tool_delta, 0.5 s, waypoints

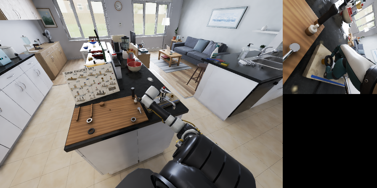R 85 568 596, 29 95 9, -29 0 96, 24, tips 17 20 107, 17 73 108, 7 45 65, -10 42 58, -22 41 53. Base. Head -42 38. Camera 624, 0 63 78, 100 0 0

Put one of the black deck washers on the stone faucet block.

R504499514500500500485t500504499i501496499m500500500r500500500l500500500 B500500500
